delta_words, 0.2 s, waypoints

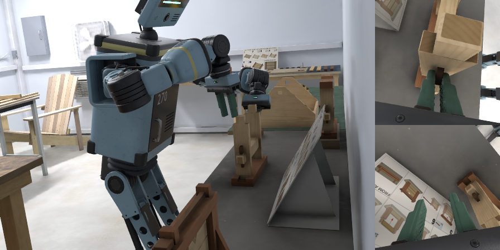R 106 264 1318, 14 99 4, -59 6 81, 36. L 235 395 1697, -21 82 -54, -94 0 35, 9. Base. Camera 561, -2 22 98, 100 9 0

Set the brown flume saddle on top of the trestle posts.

R right 0 L down 25 tipaway 0 close 9 B500500500
